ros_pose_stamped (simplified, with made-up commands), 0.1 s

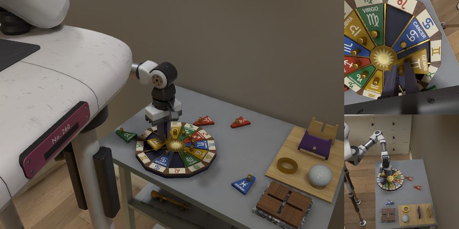R 507 -154 952, 0 0 -100, -82 57 0, 11. Base. Camera -270 -455 1609, 78 27 -57, 34 -94 1
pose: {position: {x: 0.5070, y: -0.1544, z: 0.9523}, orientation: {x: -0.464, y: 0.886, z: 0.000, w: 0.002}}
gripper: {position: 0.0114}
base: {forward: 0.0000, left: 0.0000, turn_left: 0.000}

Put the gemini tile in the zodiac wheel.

pose: {position: {x: 0.4916, y: -0.1498, z: 0.9503}, orientation: {x: -0.436, y: 0.900, z: 0.000, w: 0.002}}
gripper: {position: 0.0004}
